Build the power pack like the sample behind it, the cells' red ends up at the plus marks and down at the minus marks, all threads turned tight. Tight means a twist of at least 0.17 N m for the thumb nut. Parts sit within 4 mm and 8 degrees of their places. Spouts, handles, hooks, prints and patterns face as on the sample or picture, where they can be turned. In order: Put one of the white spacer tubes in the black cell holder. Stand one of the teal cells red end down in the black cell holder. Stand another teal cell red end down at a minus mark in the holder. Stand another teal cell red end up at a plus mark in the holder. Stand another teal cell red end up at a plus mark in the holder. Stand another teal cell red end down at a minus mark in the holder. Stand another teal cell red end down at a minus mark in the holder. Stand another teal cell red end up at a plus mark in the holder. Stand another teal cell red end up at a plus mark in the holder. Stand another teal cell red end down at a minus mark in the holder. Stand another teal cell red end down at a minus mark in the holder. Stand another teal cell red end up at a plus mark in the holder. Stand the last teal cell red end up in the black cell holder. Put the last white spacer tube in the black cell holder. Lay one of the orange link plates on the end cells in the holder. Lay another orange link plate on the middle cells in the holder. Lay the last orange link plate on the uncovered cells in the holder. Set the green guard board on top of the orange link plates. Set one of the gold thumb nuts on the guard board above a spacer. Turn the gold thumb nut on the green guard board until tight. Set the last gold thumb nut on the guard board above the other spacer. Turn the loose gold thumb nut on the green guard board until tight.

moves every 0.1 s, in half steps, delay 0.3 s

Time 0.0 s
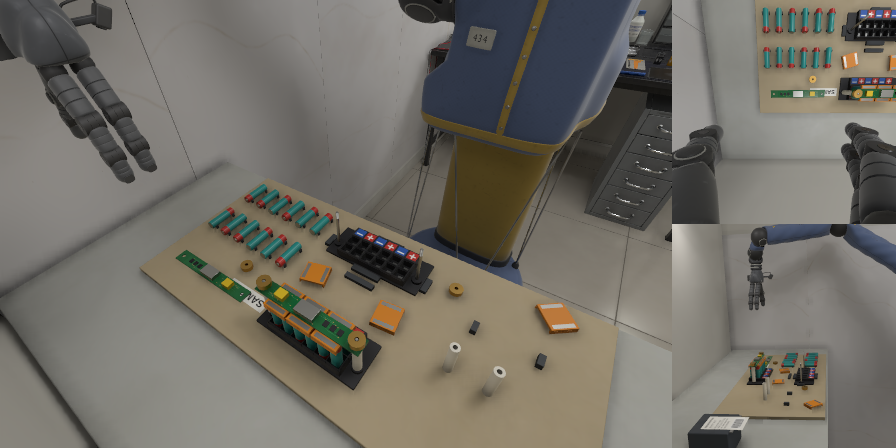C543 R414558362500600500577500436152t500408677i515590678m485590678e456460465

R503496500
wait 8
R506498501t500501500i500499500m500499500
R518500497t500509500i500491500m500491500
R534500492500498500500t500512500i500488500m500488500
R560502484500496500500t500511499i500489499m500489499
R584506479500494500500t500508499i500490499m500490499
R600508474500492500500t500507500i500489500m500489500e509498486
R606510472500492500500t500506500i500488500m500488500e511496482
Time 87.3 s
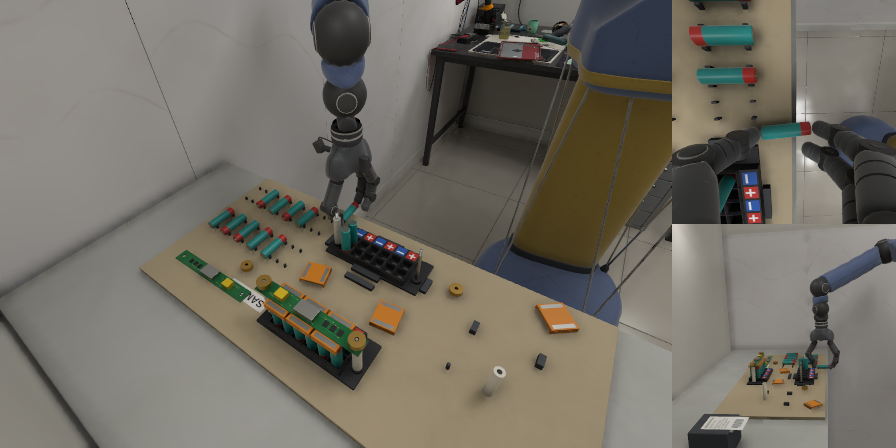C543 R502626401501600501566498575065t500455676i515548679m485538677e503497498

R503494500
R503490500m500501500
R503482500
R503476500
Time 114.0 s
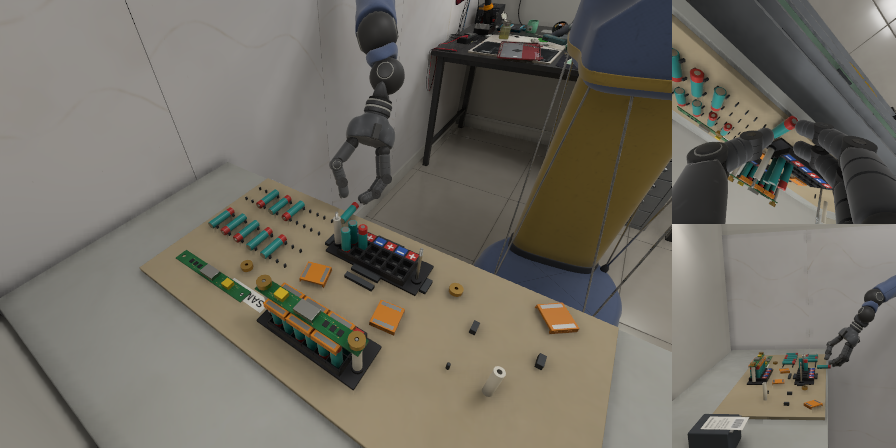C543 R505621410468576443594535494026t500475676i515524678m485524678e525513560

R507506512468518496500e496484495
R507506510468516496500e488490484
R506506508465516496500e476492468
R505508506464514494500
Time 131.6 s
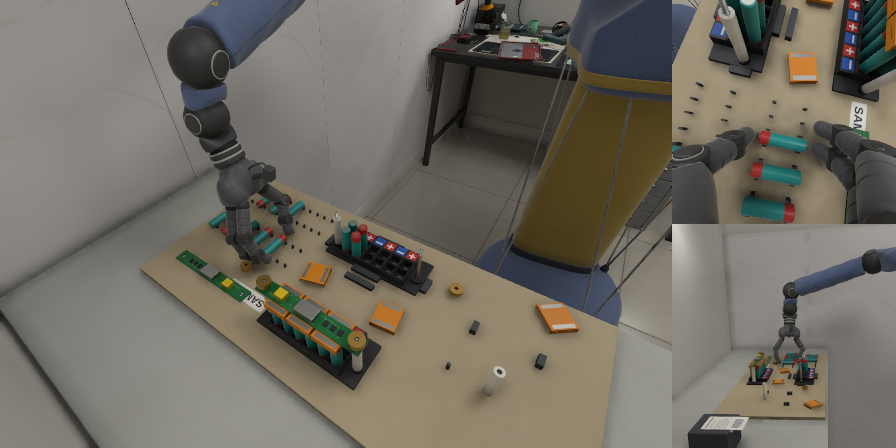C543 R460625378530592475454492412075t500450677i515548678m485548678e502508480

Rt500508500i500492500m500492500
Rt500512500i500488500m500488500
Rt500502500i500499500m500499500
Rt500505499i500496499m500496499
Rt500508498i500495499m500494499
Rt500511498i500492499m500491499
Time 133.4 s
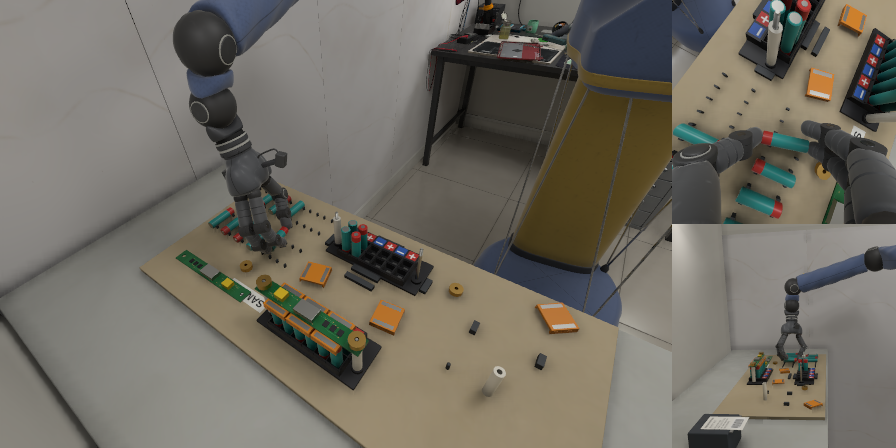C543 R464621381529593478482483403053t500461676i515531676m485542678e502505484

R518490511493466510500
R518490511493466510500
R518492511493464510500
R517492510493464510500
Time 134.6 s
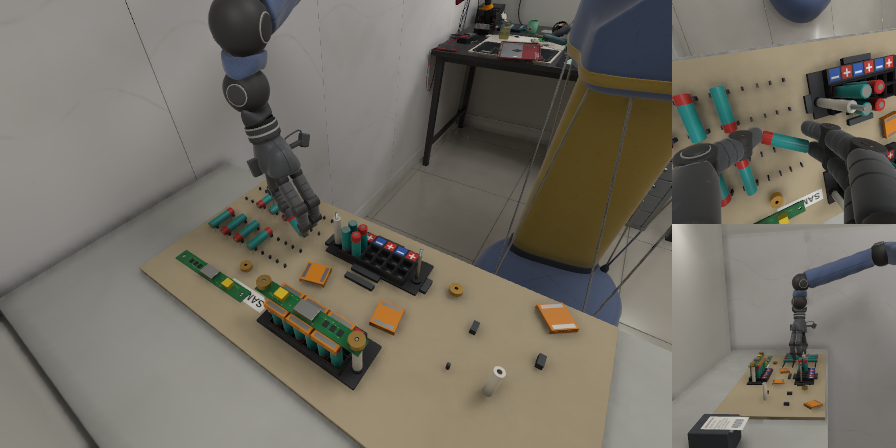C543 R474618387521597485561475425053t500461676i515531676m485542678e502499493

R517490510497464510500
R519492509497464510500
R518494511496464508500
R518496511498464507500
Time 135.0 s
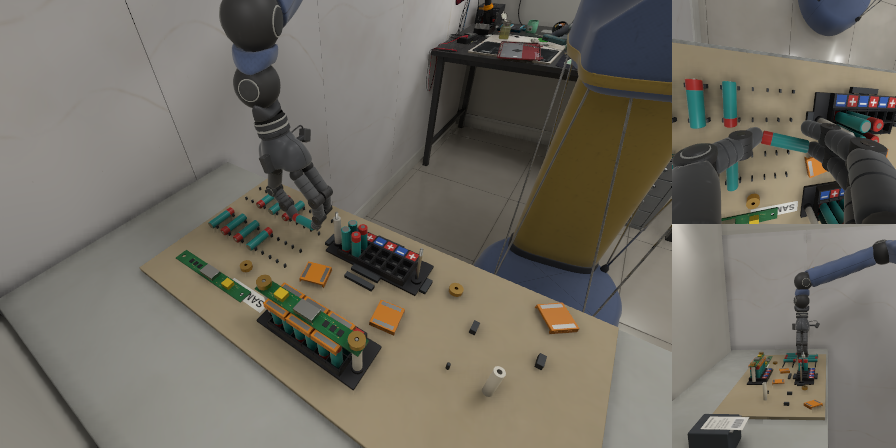C543 R477617389519597487581477446053t500461676i515531676m485542678e503497495

R517498513498464507500e500492500
R517500510498464507500
R519500509498464507500
R518504511498464507500
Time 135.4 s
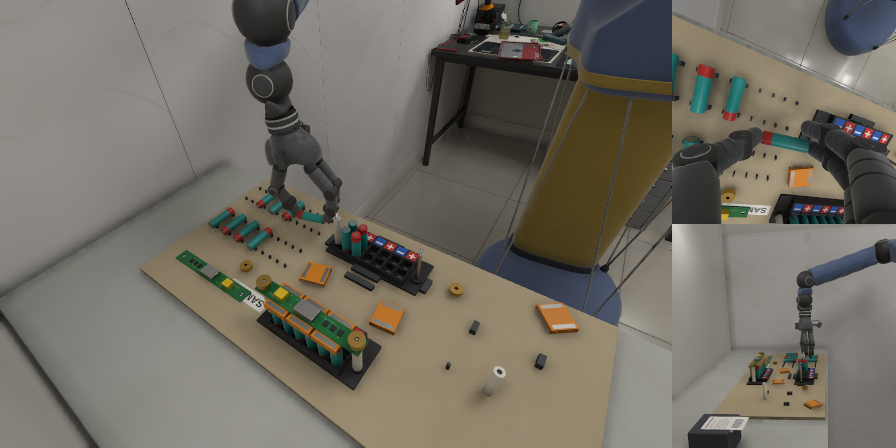C543 R481616392516598490594482470053t500461676i515531676m485542678e503497497

R518502511498462507500
R518502511499462506500
R519502509499464506500
R517502510499464506500
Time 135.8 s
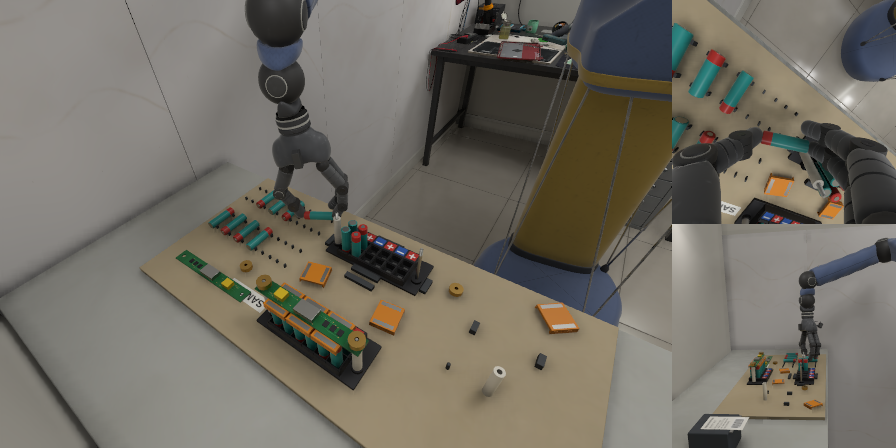C543 R484618394513599492599487501053t500461676i515531676m485542678e503495499

R518502511501462504500e500490490
R518502511501462504500e499492486
R517502510501464504500
R518504511501464504500
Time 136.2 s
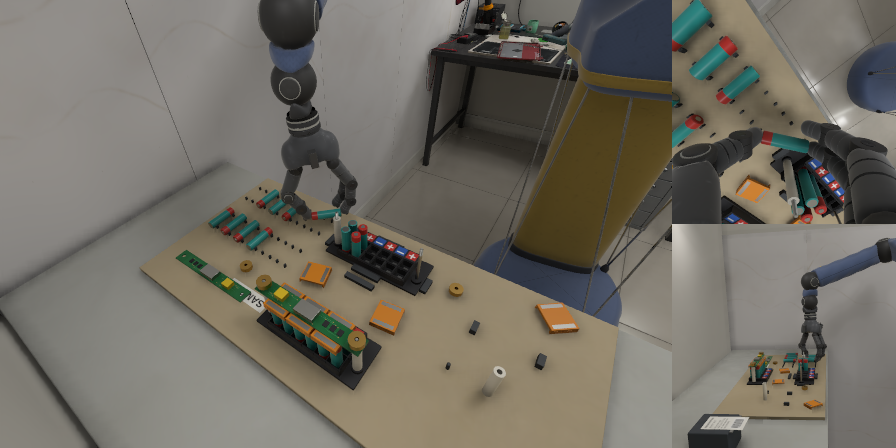C543 R488619396511599495595491529053t500461676i515531676m485542678e503494499

R518504511501464504500
R517502510501464504500
R518502511501462504500
R518502511501462504500
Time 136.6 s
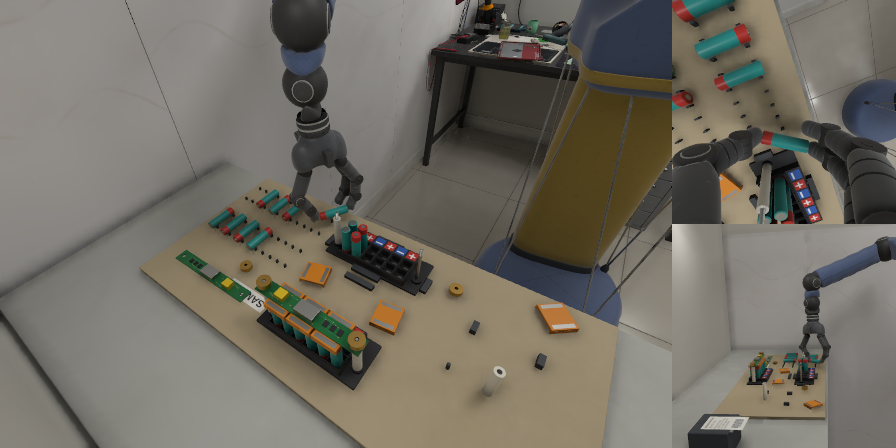C543 R491620398509600498585494552053t500461676i515531676m485542678e503494498

R518502511501464504500e500512503
R520504510501464504500e500514503
R514502509500472503500
R507496502500486500500
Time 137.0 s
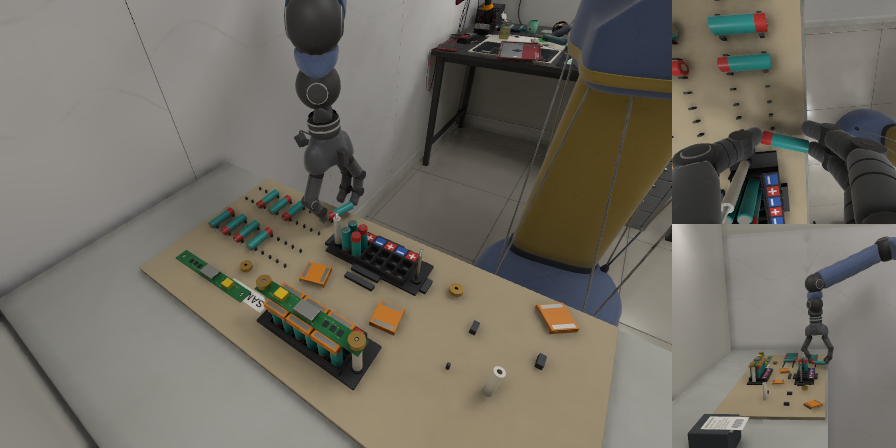C543 R494622400505600501567496574053t500461676i515531676m485542678e503494499

hold
hold
hold
R509500506500486503500
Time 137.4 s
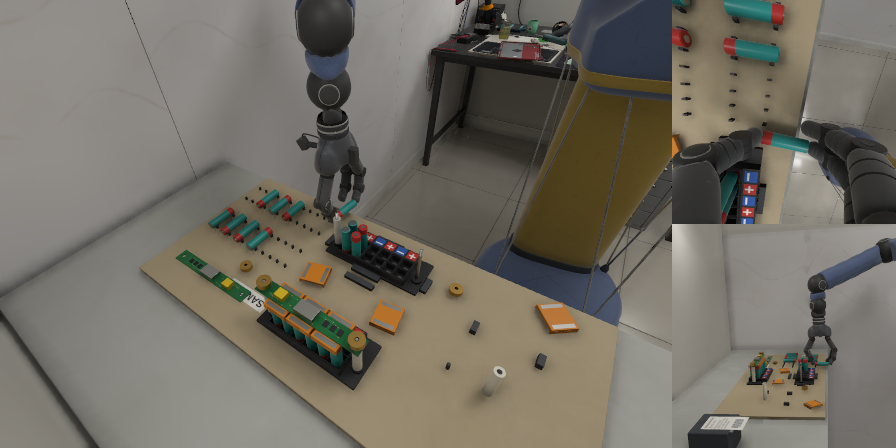C543 R496623402503600502551497586053t500461676i515531676m485542678e503495499

R514504509501474504500
R513508508501476504500
R508508504501484502500
R505506504500492500500
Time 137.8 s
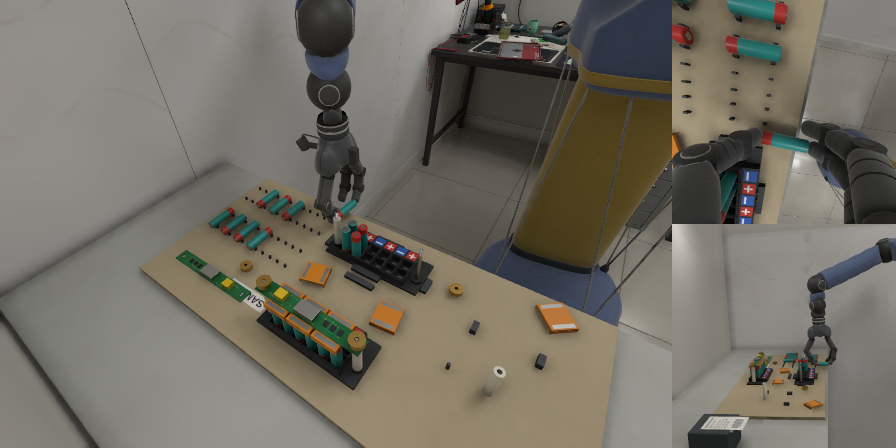C543 R497623402503600502548497588053t500461676i515531676m485542678e503496500

R504504502
hold
hold
hold
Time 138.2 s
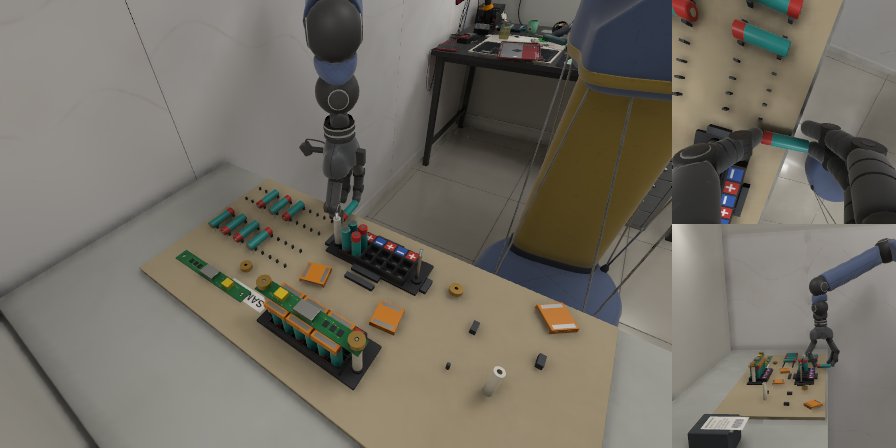C543 R498625403501600503536497593053t500461676i515531676m485542678e503496499

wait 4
Rt500504499m500493499
Rt500499500m500499500
Rt500498500i500502500m500501500
Rt500498500i500503500m500503500
Rt500497500i500505500m500504500
Rt500495500i500510501m500506500
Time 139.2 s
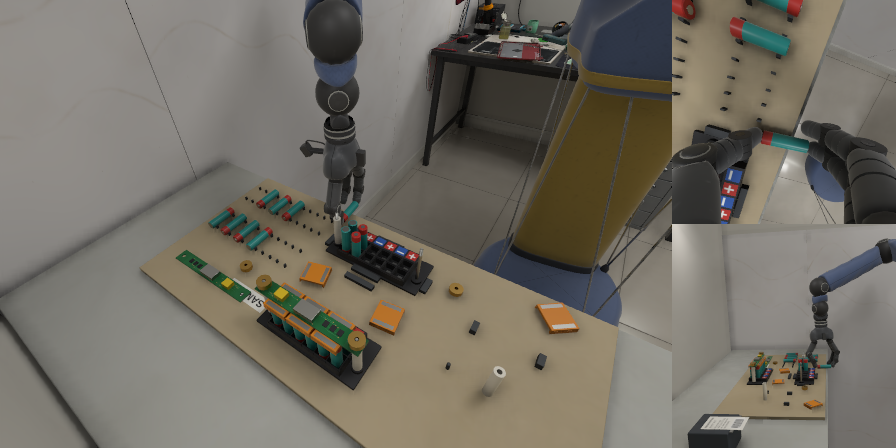C543 R498626403501600503536497593054t500460676i515531676m485543678e503496500

Ri500510501m500503500
Ri500508501m500499500
hold
hold
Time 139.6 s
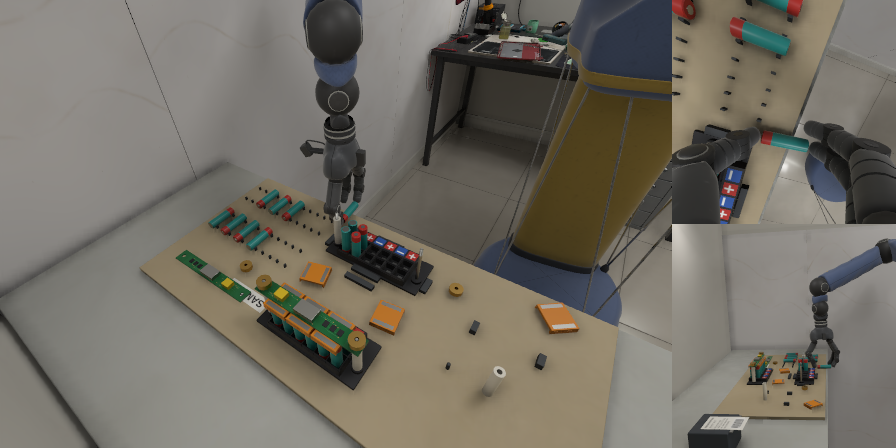C543 R498626403501600503536497593062t500456677i515536677m485547679e503496500

R503494500i500501500
R503490500
R503482500
R503476500
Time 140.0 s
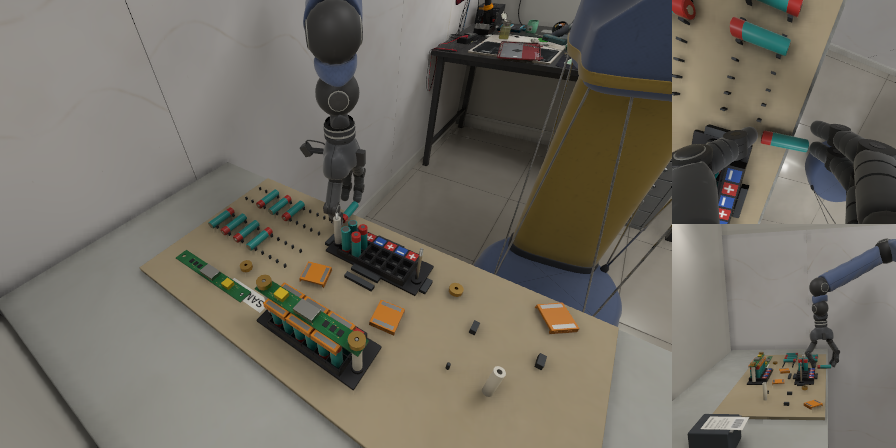C543 R498626403501600503536497593068t500454677i515544678m485546679e503496500

R503476500
R503480500
R503486500
hold
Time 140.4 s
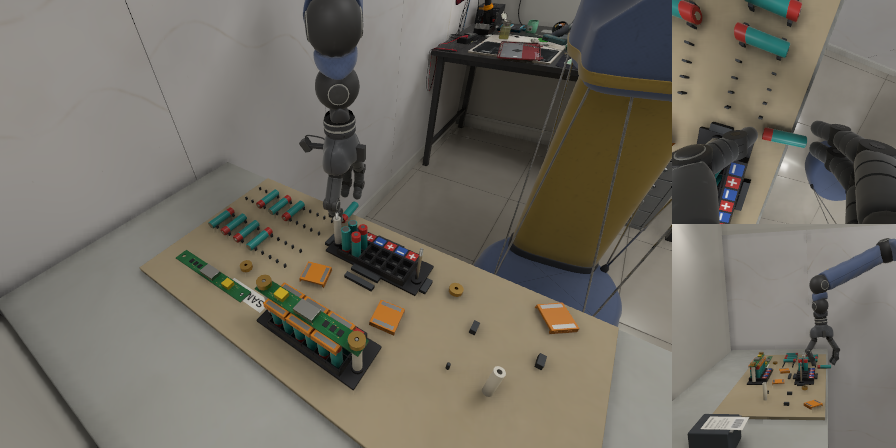C543 R498622403501600502536497593069t500454677i515544678m485546679e503496501

hold
hold
hold
hold
hold
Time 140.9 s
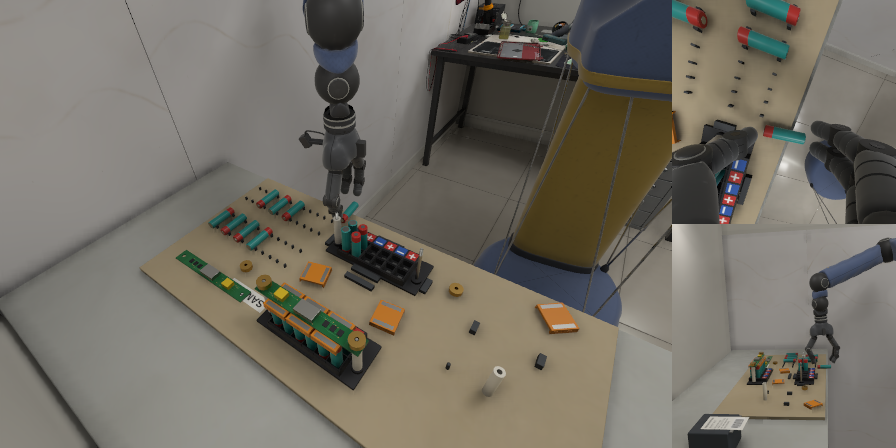C543 R498621403501600503536497593069t500454677i515544678m485546679e503495501

hold
R501496502497504502500t500508500i500492500m500491499
R502496503492508503500t500512500i500488500m500488499
R506494508487516502500t500512500i500488501m500488500
R510494510482524503500t500512500i500488500m500488500
R509494513479528505500t500510500i500490500m500488500
R511494512476528505500t500503499i500498499m500498499
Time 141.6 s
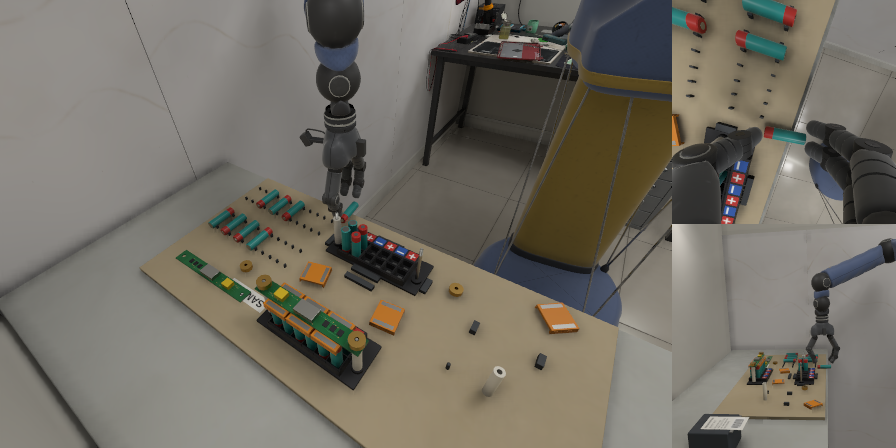C543 R498620404500600499540501592052t500462677i515536678m485537678e504496504

R510494510475530506500t500503500i500497500m500498500
R508496511475530506500t500502500m500499500
R508496511476530505500t500506498i500495499m500495499
R508494511476530505500t500501500i500499500m500500501
